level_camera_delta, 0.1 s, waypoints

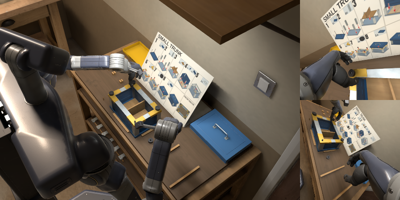R 65 1004 664, 0 100 0, 25 0 97, 34, tips 15 22 124, 23 71 126, 7 72 125, -10 40 66, -21 39 59. L -79 1083 1062, 0 100 0, -48 0 -88, 54, tips 18 -11 124, 24 -80 126, 6 -80 125, -10 -40 66, -21 -39 60. Base. Camera 1222, 0 76 65, 100 0 0

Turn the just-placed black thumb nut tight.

R500500500500499500499t500500501r500500499l499500499 L491501492500500500498t497498500i500500500m500500500r500500500l500500500 B500500500
